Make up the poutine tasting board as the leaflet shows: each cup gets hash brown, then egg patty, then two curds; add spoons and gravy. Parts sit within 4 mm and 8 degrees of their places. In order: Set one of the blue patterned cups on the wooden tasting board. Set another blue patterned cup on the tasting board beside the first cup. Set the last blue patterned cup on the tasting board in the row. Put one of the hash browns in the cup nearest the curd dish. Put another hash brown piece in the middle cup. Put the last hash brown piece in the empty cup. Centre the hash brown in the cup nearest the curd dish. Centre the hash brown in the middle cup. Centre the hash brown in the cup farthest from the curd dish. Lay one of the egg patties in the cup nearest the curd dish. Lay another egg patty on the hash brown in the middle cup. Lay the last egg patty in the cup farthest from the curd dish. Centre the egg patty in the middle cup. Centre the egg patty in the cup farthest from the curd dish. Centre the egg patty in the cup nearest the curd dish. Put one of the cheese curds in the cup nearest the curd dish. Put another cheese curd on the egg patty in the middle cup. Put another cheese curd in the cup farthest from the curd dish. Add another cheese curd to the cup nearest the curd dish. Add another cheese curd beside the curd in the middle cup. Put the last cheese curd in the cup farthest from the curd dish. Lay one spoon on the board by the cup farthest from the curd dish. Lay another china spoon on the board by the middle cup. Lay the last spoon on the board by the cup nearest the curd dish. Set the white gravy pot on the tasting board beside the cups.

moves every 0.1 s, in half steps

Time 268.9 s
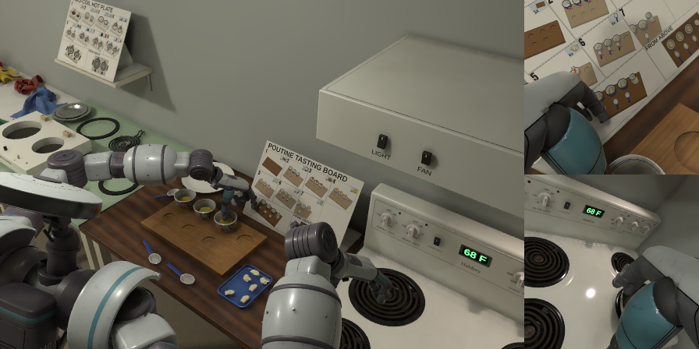C535 R549727448500600500597500524119t521486652i530630654m506630655e496711336 L476790608506599490413500450068t522502653i521383654m509446593e335734594

L500506500
hold
L500504500
L500504500
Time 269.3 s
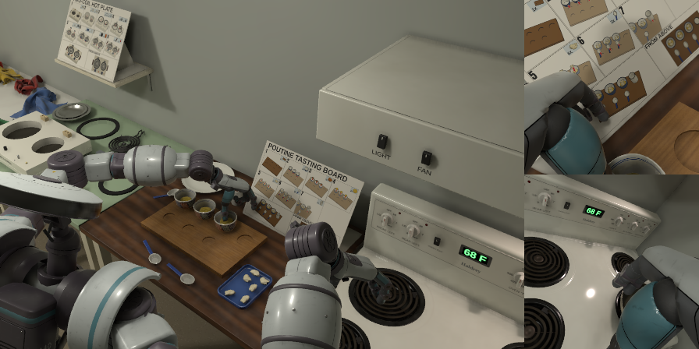C535 R549727448500600500597500524119t521486652i530630654m506630655e496711336 L476790608506599490413500450068t522502653i521383654m509446593e335735594

L500506500
hold
L500500500
hold
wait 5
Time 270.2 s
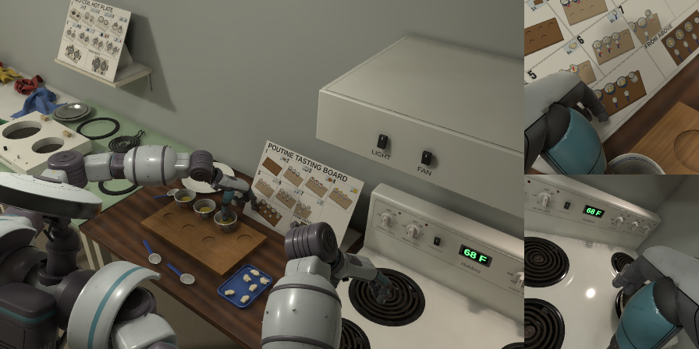C535 R549727448500600500597500524119t521486652i530630654m506630655e496711336 L476791608506599490413500450068t522502653i521383654m509446593e335735594

L499502496
L498502492
L498502492
L498502492
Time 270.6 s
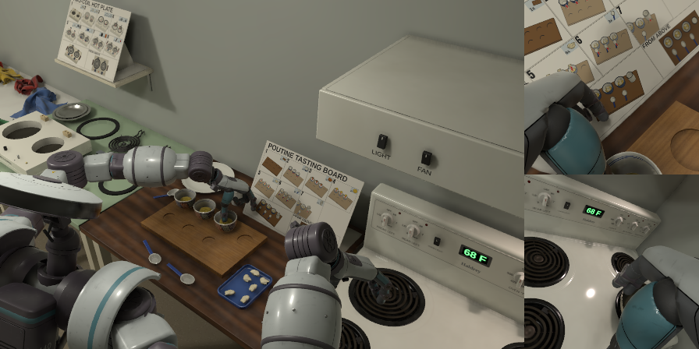C535 R549726448500600500597500524119t521486652i530630654m506630655e496711336 L476791606506599490413500450068t521502653i521383654m509446593e335735594

L498502492
L498502492
hold
L499500498
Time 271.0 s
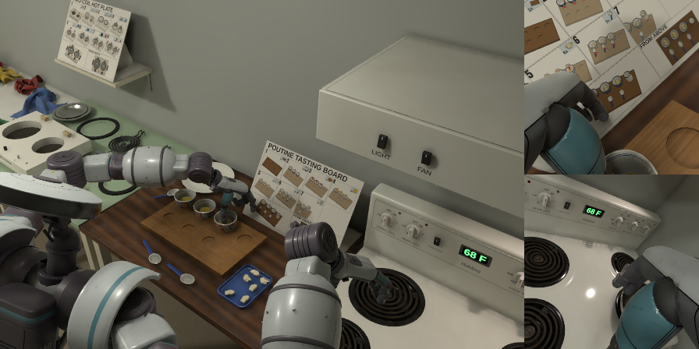C535 R549727448500600500597500524119t521486652i530630654m506630655e496711336 L475791605505599490413500450068t521502653i521383654m509446593e334735594

L502490499
L502478499
L500466500
L500464500
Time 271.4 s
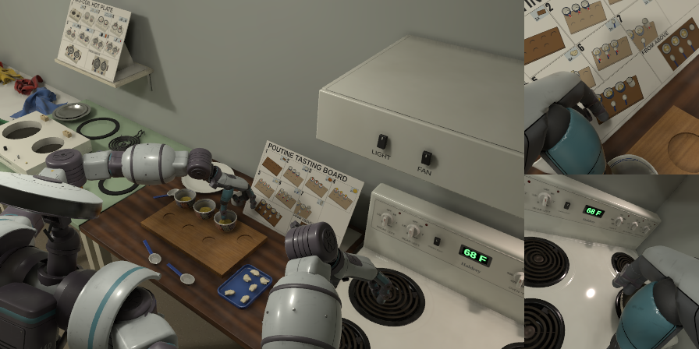C535 R549727448500600500597500524119t521486652i530630654m506630655e496711336 L475786605506599490413500450068t521502653i521383654m509446593e334734594

L500476500
hold
hold
hold
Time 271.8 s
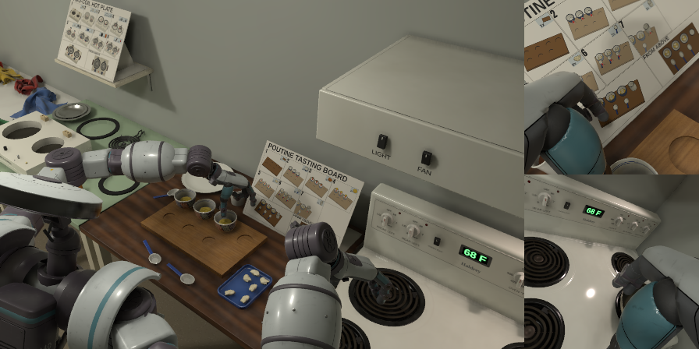C535 R549727448500600500597500524119t521486652i530630654m506630655e496711336 L475784605506599490413500450068t521502653i521383654m509446593e334732594

L500492500t500499500i500504501
L500482500t500495500i500507501
L496462501t500492500i500510500e499474502
L490446507501498502500t500490500i500511499e492464502
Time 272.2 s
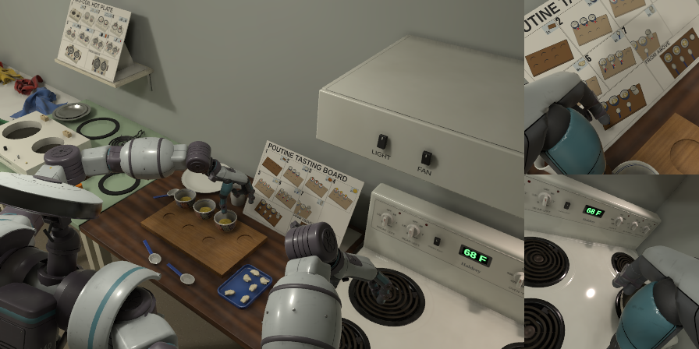C535 R549727448500600500597500524119t521486652i530630654m506630655e496711336 L475778605506599490413500450057t521496653i521391655m509446593e334730595

L463434523502490501500t500490499i500510494e470458503
L431438541505480503500t500490495i501509489e442458502
L404448557507474504500t501489488i502509485e421462500
L391462563508472506500t502489483i501504492e418468497
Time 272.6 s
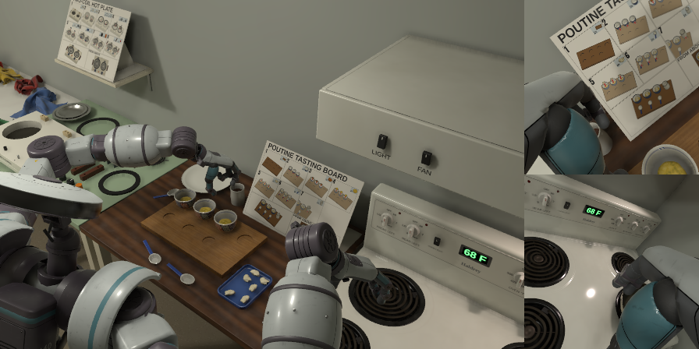C535 R549727448500600500597500524119t521486652i530630654m506630655e496711336 L459766615505600495422501437036t522482646i523405641m509446593e323721595

L393470562507470508500i502504492
L406474556507474508500t501496491i501502495
L431480543504480507500t501499497
L455488525504486505500t501499498
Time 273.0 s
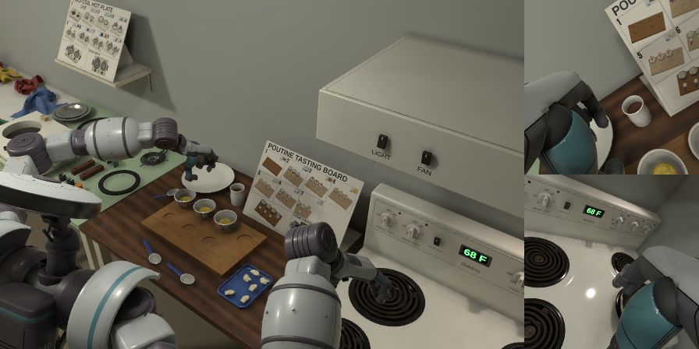C535 R549726448500600500597500524119t521486652i530630654m506630655e496711336 L441761625501600499434500425029t524477634i524407635m509446593e309718594

L479494512t501500499e487488498
hold
Lt500500499
hold
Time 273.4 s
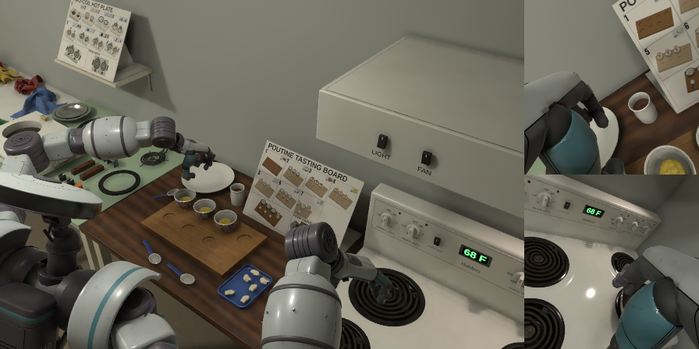C535 R549727448500600500597500524119t521486652i530630654m506630655e496711336 L439761626500600500435501424029t525476633i524407635m509446593e307716593

hold
Lt500502505i499496506
Lt500511515i497485516
Lt500524520i497467516
Lt500530514i499469510
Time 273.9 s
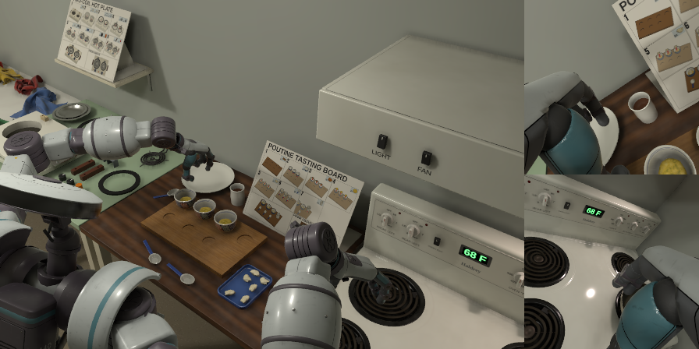C535 R549726448500600500597500524119t521486652i530630654m506630655e496711336 L439761626500600500435501424048t525487647i521390651m509446593e307716593

Lt498526505i500481502
Lt498515499
Lt497507499
hold
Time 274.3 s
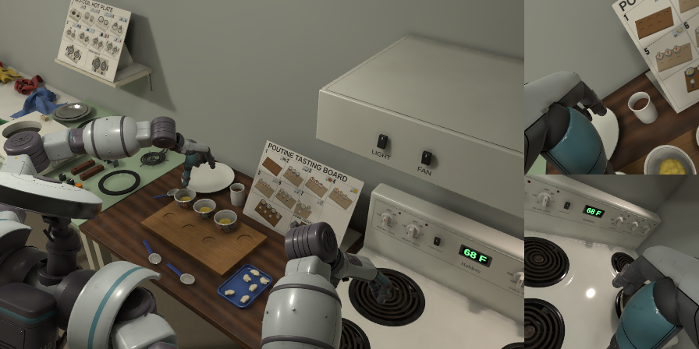C535 R549727448500600500597500524119t521486652i530630654m506630655e496711336 L439761626500600500435500424084t522513652i521371653m509446593e307716593

Li500499500
Lt500499500i500505501
L504504491500506500500t500496501i500511502
L507508475500516500500t500493501i500512501
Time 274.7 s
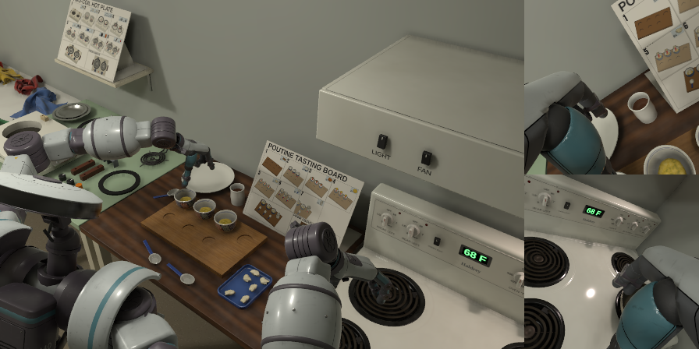C535 R549727448500600500597500524119t521486652i530630654m506630655e496711336 L439761626500600500434500425080t522513652i521379655m509446593e307716593

L513514452498530499500t500490501i500508499
L521520429498542499500t500489501i500505498
L527526413497552497500t500490500i500506499e494520500
L530530402497560497500i500508500e500522500
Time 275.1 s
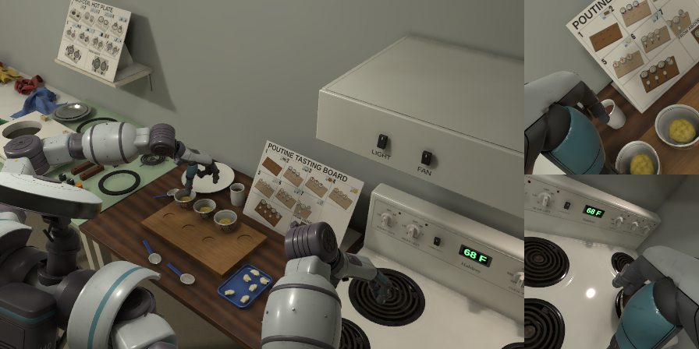C535 R549726448500600500597500524119t521486652i530630654m506630655e496711336 L444765612501600499415500447061t522499655i521388654m509446593e306720593

L531530397497562497500t500498498i500510500e509526502
L532530397495562497500t500496499i500511500
L531532397494562500500t500492500i500511500
L532530397494562500500t500490500i500511500
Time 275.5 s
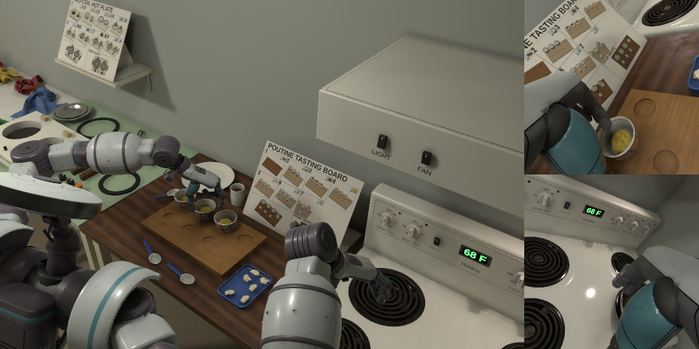C535 R549726448500600500597500524119t521486652i530630654m506630655e496711336 L450772590501600497400501490050t522494653i521401654m509446593e310726594

L532530397493562498500t500489500i501511500
L534530396493564498500t500488500i501511500e561534503
L532530397494564500500t500488500i501511500
L534532394496562501500t500489500i500504500
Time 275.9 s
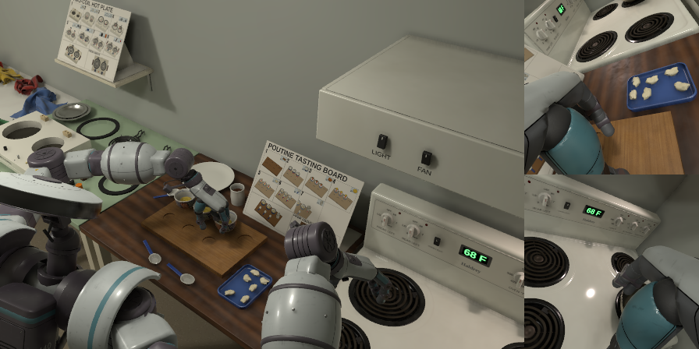C535 R549726448500600500597500524119t521486652i530630654m506630655e496711336 L456777571500600495405501531032t521482653i522413655m509446593e322733594

L534532394496562501500t500490500i500504500
L534532394495562504500t500490500i500503500
L534530394495562504500t500490500e604532484
L532530395497562503500t500499500i500504500m500500499e608526479
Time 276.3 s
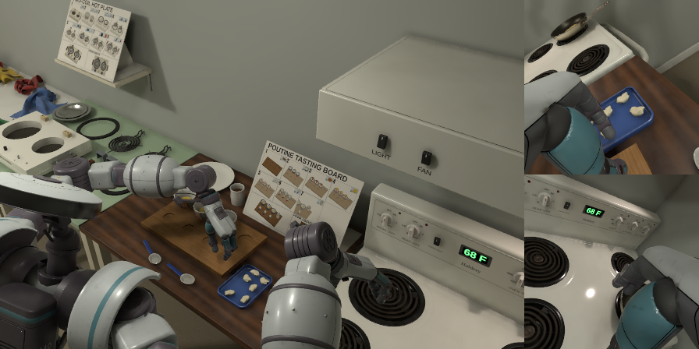C535 R549726448500600500597500524119t521486652i530630654m506630655e496711336 L464785545495600493433502574016t521468653i523419655m509446593e343742592

L532528401497558503500t500501500i500499500e607524475
L528528409497554503500t500499500i500500501m499500500e602524472
L521520429499542502500t500499500i500501500m500500501
L514512454499528502500t501495499i501505499m500500498
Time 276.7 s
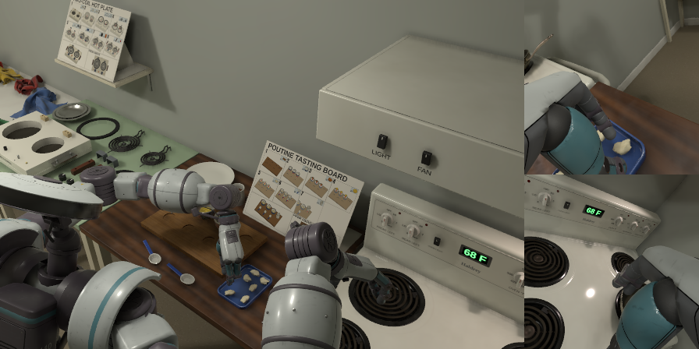C535 R549727448500600500597500524119t521486652i530630654m506630655e496711337 L469791527491599494466502594014t521467653i523419655m508446593e363746587

L508506477498514501500t500498500i500500499m501500500
Lt500498500
L499500498m500500501
hold
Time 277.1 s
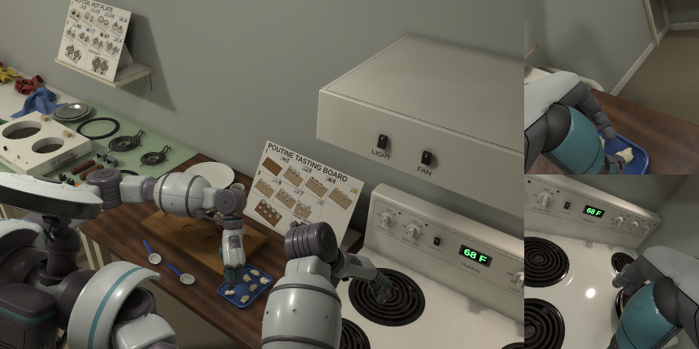C535 R549726448500600500597500524119t521486652i530630654m506630655e496711337 L470791524490599494472503596012t522465653i523420654m509446593e367747586

hold
L500512500
L500528500501502502500
L501536502
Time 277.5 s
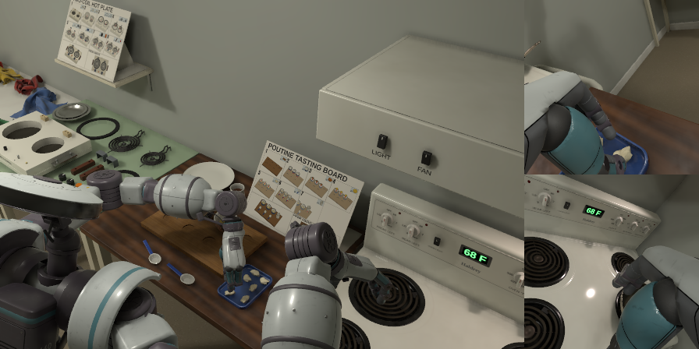C535 R549727448500600500597500524119t521486652i530630654m506630655e496711336 L470794524490599494472503596012t522465653i523419654m509446593e367749585

L502536501
L502530501e498508499
L500524500
L500514500
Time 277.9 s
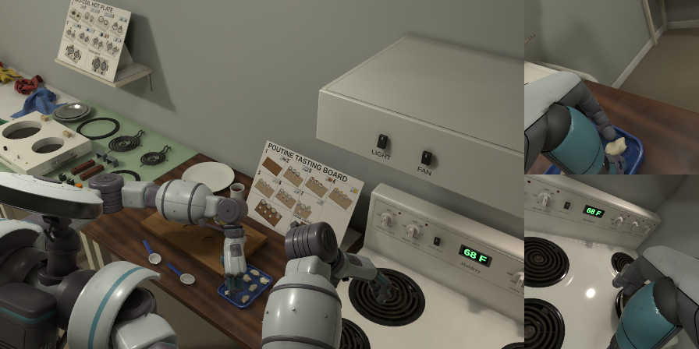C535 R549726448500600500597500524119t521486652i530630654m506630655e496711336 L471801524489599495473502596012t522465653i523419654m509446593e367751585

hold
hold
L500502500
L500504500
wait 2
Lt500497500i500502500
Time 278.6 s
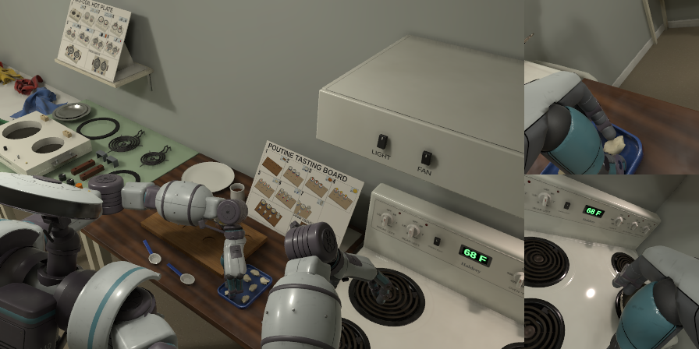C535 R549726448500600500597500524119t521486652i530630654m506630655e496711336 L471802524489599495473502596012t522465653i523419654m509446593e367752584

Lt500496500i500503500
hold
Lt499496500i500503500
Lt499496500i500503500
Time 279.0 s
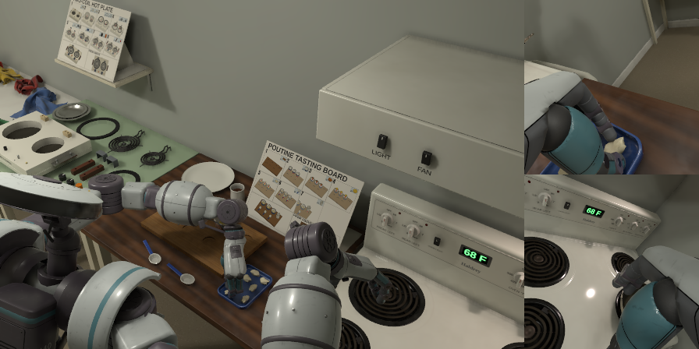C535 R549726448500600500597500524119t521486652i530630654m506630655e496711336 L471802524489599495473502596007t522462653i523423655m509446593e367752584

Lt500496500i501503500
Lt500495500i500504500
Lt500498500i500501500
Lt500497499i500502499m500500497
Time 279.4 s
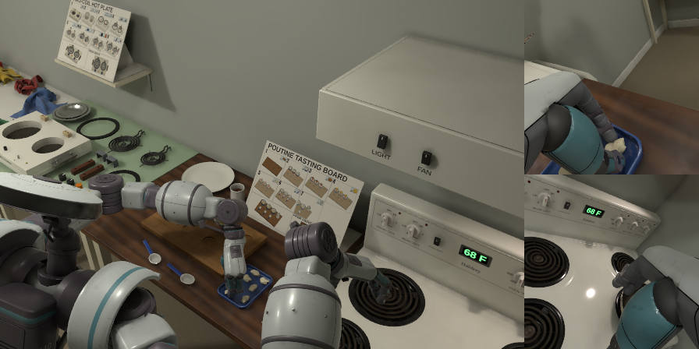C535 R549726448500600500597500524119t521486652i530630654m506630655e496711336 L471801524489599495473502596004t521460654i524424655m509446593e367752584

Lt501495499i501504499m500501496
hold
Lt500495499m500500496
hold
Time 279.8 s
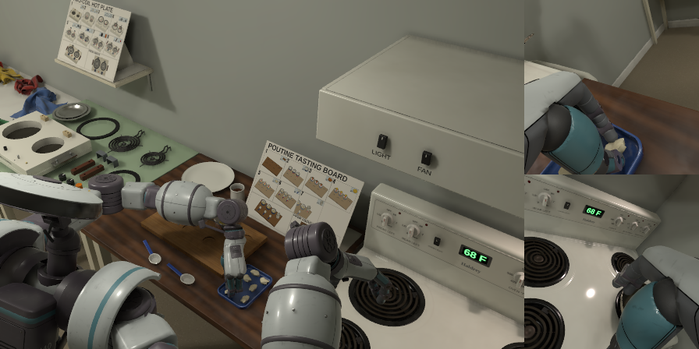C535 R549726448500600500597500524119t521486652i530630654m506630655e496711336 L471801524489599495473502596003t521459654i524425655m509446588e367752584

Lm500499497
hold
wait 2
L500502500
hold
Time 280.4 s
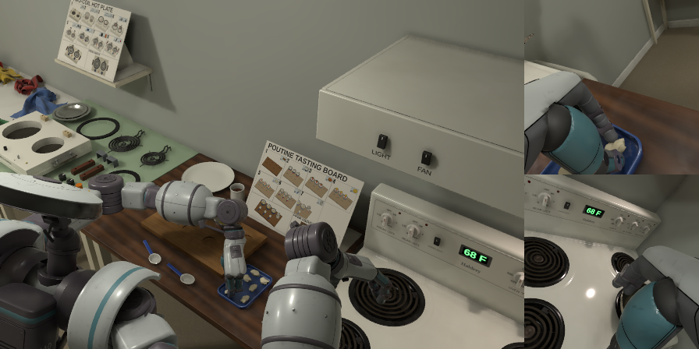C535 R549726448500600500597500524119t521486652i530630654m506630655e496711336 L471801524489599495473502596003t521459653i524425655m509445586e367752584

L499500498
L499498498
L500496500
L501492502
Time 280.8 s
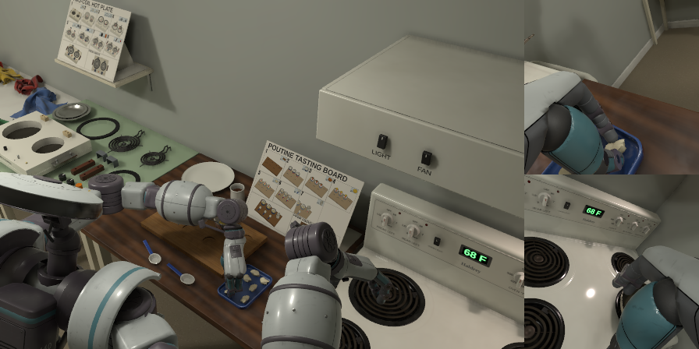C535 R549726448500600500597500524119t521486652i530630654m506630655e496711336 L471801524489599495473502596002t521458653i524426655m509445586e367752584

L500488500
L500486500t501497499
L500482500
L501472502500498500500t500499500
